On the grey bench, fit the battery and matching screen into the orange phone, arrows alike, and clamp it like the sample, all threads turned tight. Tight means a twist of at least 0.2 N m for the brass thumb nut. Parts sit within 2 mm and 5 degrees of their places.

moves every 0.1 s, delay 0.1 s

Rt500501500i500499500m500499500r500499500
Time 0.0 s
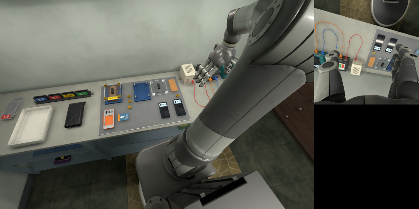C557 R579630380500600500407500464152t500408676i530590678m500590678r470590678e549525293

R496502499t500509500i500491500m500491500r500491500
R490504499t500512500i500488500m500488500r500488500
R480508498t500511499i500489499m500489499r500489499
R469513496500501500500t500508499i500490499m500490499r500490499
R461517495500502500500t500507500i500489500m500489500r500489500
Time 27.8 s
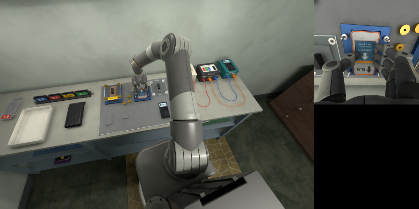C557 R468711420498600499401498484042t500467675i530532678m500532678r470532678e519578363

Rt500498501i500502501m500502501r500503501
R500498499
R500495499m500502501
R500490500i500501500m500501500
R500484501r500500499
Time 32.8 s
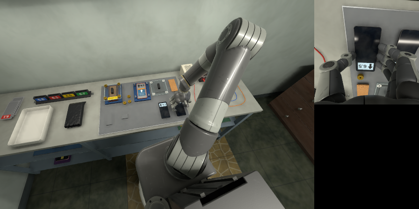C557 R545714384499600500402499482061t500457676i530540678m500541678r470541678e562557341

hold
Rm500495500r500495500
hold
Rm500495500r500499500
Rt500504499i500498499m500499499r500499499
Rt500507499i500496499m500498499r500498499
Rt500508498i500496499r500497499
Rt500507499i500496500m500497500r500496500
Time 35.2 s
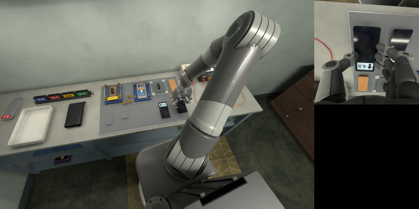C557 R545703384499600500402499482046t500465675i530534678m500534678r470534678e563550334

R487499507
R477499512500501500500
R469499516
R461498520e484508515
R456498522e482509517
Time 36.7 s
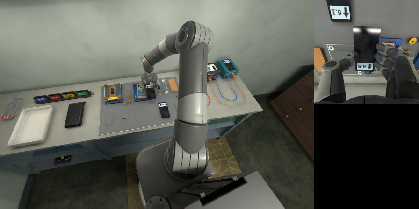C557 R485701415499600499401499484046t500465675i530534678m500534678r470534678e531566356

R466501517
R475502513
R486503508
R494503503
hold
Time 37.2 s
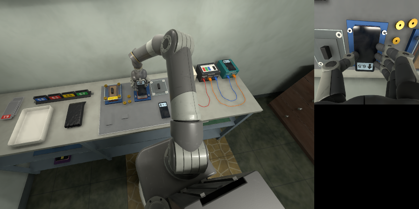C557 R469701423499600500401499484046t500465675i530534678m500534678r470534678e520574361

R500501500
hold
hold
hold
hold
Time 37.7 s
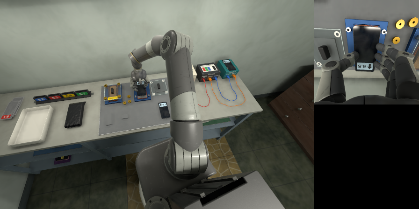C557 R468702424499600500401499484046t500465675i530534678m500534678r470534678e519575361

hold
R501502500
R501506500
R501511500
R500513500500501500500
R500513500
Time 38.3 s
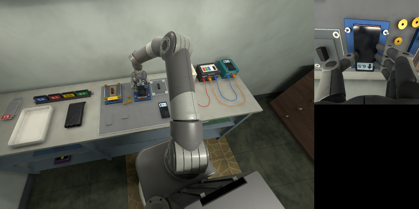C557 R469706424499600500401499485046t500465675i530534678m500534678r470534678e519577362

R500512500
R500508500
R500504500
hold
hold
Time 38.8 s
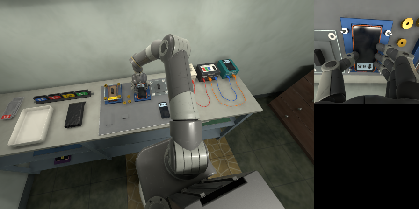C557 R469710424499600500401499485046t500465675i530534678m500534678r470534678e518580363

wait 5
Rt500505498i500498499m500497499r500497499
Rt500500499i500501500m500501500r500501500
Rt500494500i500505500m500505500r500505500
Rt500492501i500507500m500507500r500507500
Rt500492501
hold
hold
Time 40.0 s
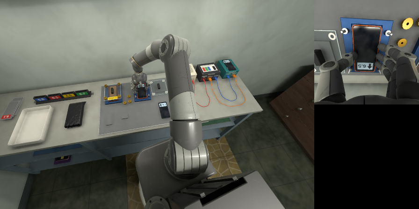C557 R469710424499600500401499485058t500459676i530540678m500540678r470540678e518580363

Rt500499500
R500498500
R500495500
R500490500
R500484500
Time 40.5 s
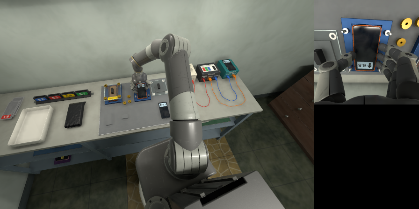C557 R469709423499600500401499485061t500457676i530541678m500541678r470541678e519579363

R500482500
R500484500
R501489500
R500495500
hold
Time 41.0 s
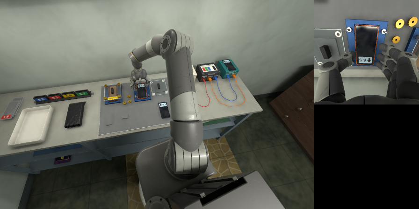C557 R469701424499600500401499485061t500457676i530541678m500541678r470541678e519574361

R500500500
hold
hold
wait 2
R506500501t500505500i500495500m500496500r500496500e506502502
R513501503
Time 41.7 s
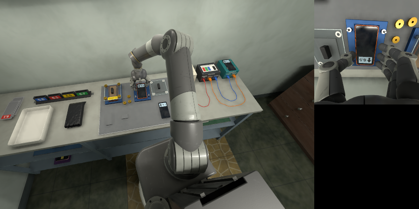C557 R469701424499600500401499485061t500457676i530541678m500541678r470541678e520574361

R523501506t500505500m500496500r500496500
R531501508500499500500t500505500i500495500m500496500r500496500
R539501510m500496500r500496500
R545502511i500499500m500499500r500499500
R548502512t500510497i500495499m500495499r500495499
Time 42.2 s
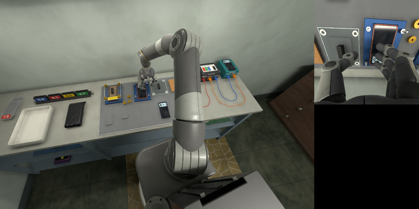C557 R488702428499600500401499484048t500464676i530534678m500535678r470535678e531574361

R548502512t500503499i500499500m500499500r500499500
R547502512499499500500t500508499i500496500m500496500r500496500
R547502512t500496502i500501501m500500501r500500501
R548502512
R547501512t500495501e525507498
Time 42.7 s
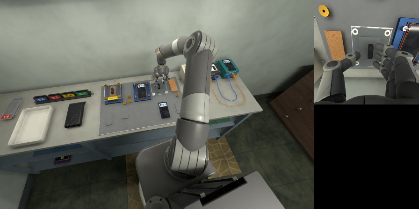C557 R512703434499600499401498483041t500469675i530532678m500532678r470532678e542576361

R546502511e525509498
R543503511500499500500
R534504509
R524505506
R512505503
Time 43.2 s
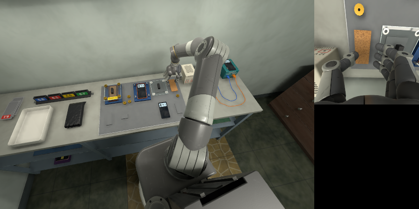C557 R534705440498600499402498482045t500465676i530532678m500533678r470533678e554581360

R505505501
hold
R500501500
hold
hold
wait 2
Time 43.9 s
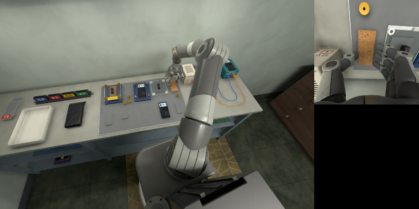C557 R537706440498600499402498482045t500465676i530532678m500533678r470533678e555583360

hold
R500503500
R500507500
R500512500501500500500
R500514501
R500512501
R500508500
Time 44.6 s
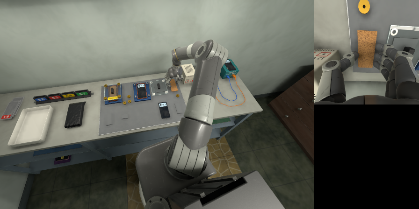C557 R537712441498600500402498482045t500465676i530532678m500533678r470533678e555586362

hold
R499501500
hold
R500500500t500505500i500495500m500495500r500495500
Rt500502500
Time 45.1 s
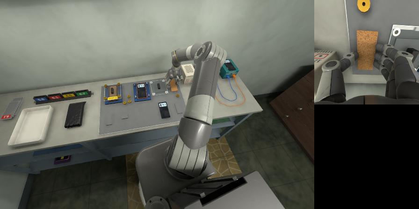C557 R537713441498600500402499482045t500465676i530532678m500533678r470533678e555587362

Rt500500499i500494500m500495500r500495500
Rt500498500i500494500m500495500r500495500
Ri500494500m500495500r500495500
Ri500494500m500495500r500495500
Ri500494499m500500499r500500499
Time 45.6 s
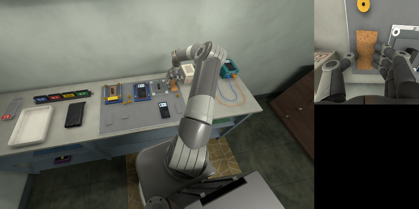C557 R536713441498600500402498482037t500465676i530526679m500526678r470526678e555587362

Rt500505499i500497499m500498499r500498499
Rt500510498i500495498m500496499r500496499
Rt500514496i500493497m500493498r500494498
Ri500494498
hold
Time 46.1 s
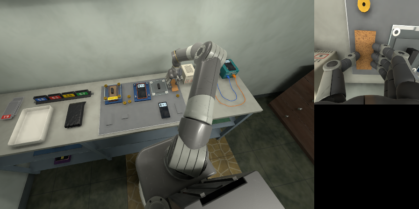C557 R537713441499600500402499482031t500469675i530523678m500523678r470524677e555587362

R500499500
R500497500
R500494500
R499492500
R499489500
R500486500
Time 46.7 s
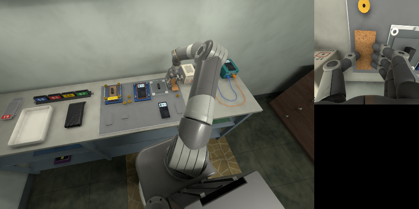C557 R536710441498600500402499482031t500469675i530523678m500523678r470524677e555584361

R501485500
R500486499
R500488499
R500490500
R500494500
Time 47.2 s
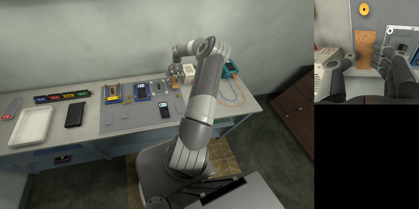C557 R537703440498600500402499482031t500469675i530523678m500523678r470524677e555580359

hold
hold
R494500499
R487500497
R477499494
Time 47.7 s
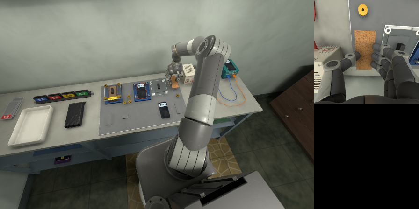C557 R535702440498600500402498482031t500469675i530523678m500523678r470524677e554579359

R468499492500501500500
R460498490
R455498488e482493501
R453499488
R452499488500501500500
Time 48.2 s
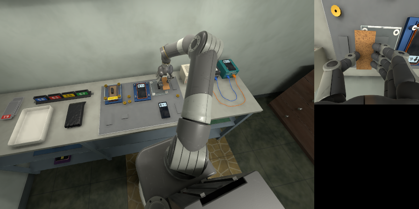C557 R514701435499600500401499483031t500469675i530523678m500523678r470524677e547575360

R452498488
R452498487
R453498488
R453499488
R454499488500501500500
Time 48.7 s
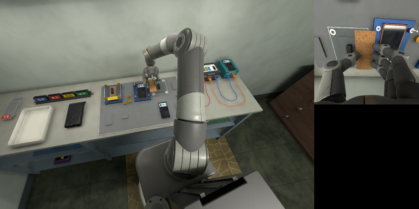C557 R485700428499600500401499484031t500469675i530523678m500523678r470524677e529573361

R456499489
R465500491e483504502
R476502494
R487504497
R494504498500500501500
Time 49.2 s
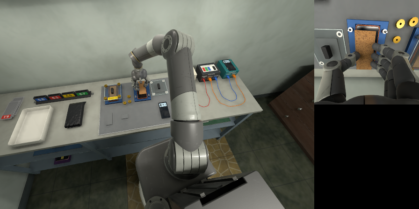C557 R469701424499600500401499485031t500469675i530523678m500523678r470524677e520574361

R498502499
hold
hold
R500500500
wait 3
R500503500
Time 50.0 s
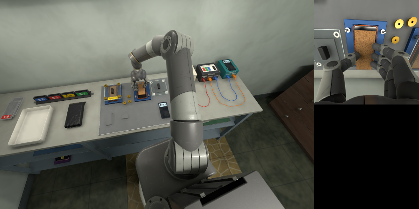C557 R468702423498600500401498485031t500469675i530523678m500523678r470524677e520575361

R500506500
R500510500
R500512500
R500512500
R500510500
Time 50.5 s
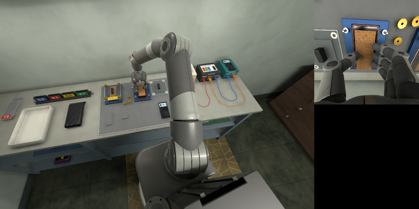C557 R468707423498600500401498485031t500469675i530523678m500523678r470524677e519577363

R500507500
R500504500
Rt500507498i500498499m500498499r500498499
Rt500501500i500505500m500505500r500505500
Rt500496501i500509501m500509501r500509501
Rt500495501i500510501m500509501r500509501
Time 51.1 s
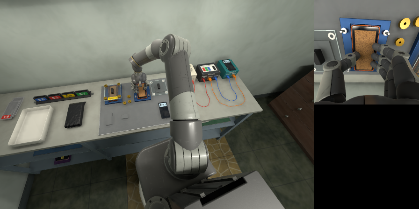C557 R468709424498600500401499485032t500469675i530524678m500524677r470524677e519579364

Rt500494501i500507500
Rt500494501i500503500
Rr500501500
Rt500495501
R501498500
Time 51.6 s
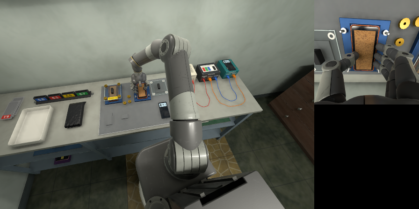C557 R467709424498600500401499485045t500465675i530534678m500533678r470533678e519579364

R501494500499500500500t500496501
R501489500t500499501
R501484500t500501500
R500484500t500503500
R499487500
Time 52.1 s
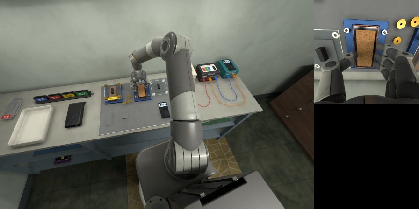C557 R468704424498600500401498485047t500463676i530534678m500533678r470533678e519577362

R499493500
hold
hold
R500500500
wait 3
R506500502t500506500i500494500m500494500r500495500
R514500504
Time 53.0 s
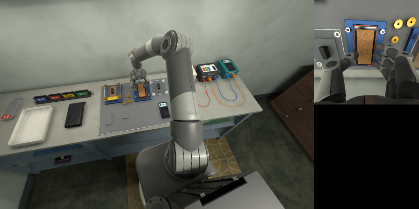C557 R468701424498600499401498485045t500465676i530533678m500533678r470533678e520575361

R524500507t500506500i500494500m500494500r500495500
R533500509500499500500t500503499i500498500m500498500r500498500
R541500511t500510497i500495499m500495499r500495499
R546501513500499500500t500504499i500498500m500498500r500498500
R546501514t500507498i500496499m500496499r500496499
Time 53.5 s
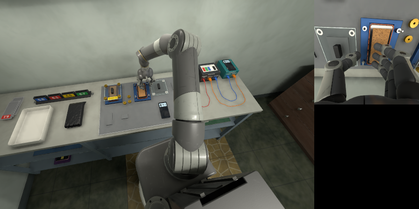C557 R483701428499600500401499484031t500472675i530527678m500526678r470527678e528574361

R544502513500499500500t500497501i500501500m500501500r500500501
R536503510i500501500e521505500
R526504507r500501500e516506500
R514504505
R505505502
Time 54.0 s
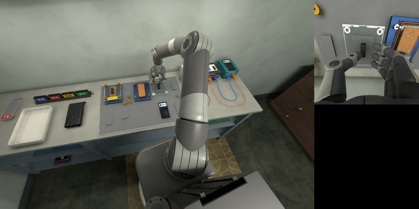C557 R504702434498600499402498483029t500473675i530525678m500525678r470525678e540577361

hold
hold
hold
hold
hold
hold
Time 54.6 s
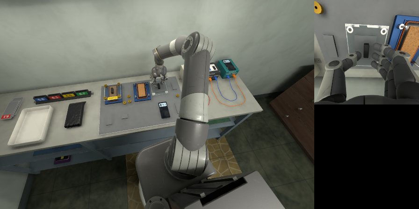C557 R505704434498600500402498483029t500473676i530526678m500525678r470526678e540577362

hold
R500503500
R500508500
R500512499
R500514499501500500500
R500512500
R500509500
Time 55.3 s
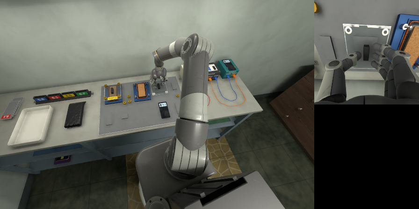C557 R505709434498600500402499483029t500473676i530526678m500525678r470526678e540580363

hold
hold
hold
Rt500504500i500496500m500495500r500496500
hold
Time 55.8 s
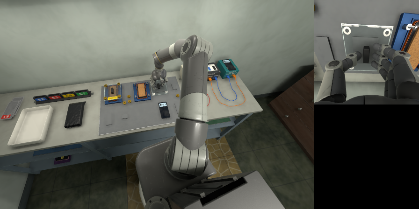C557 R505711434498600500402499483029t500473676i530526678m500525678r470526678e540581363

Rt500504500i500495500r500496500
Rt500504500i500495500m500495500r500496500
Rt500504500i500496500m500495500r500496500
Rt500504500i500495500r500496500
Rt500499500i500495500m500495500r500496500
